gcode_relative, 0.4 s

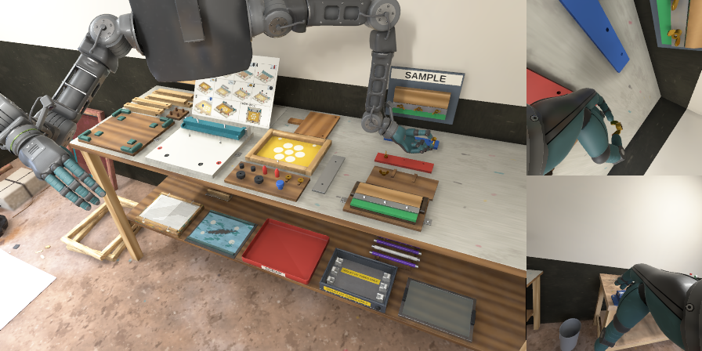R 630 -201 429, 9 51 -86, 84 43 34, 96, tips 15 -12 123, 21 106 124, 4 106 125, -13 107 122. L 206 745 102, 66 73 18, 14 -36 92, 17, tips 17 -24 107, 18 -68 108, 7 -45 63, -10 -43 56. Base. Camera 1230 104 869, -79 3 -62, 11 99 -9

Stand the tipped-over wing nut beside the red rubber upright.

T2 G91 G1 X-15.8 Y2.3 Z-2.9 A-12.4 B-21.1 C18.8 S1.6
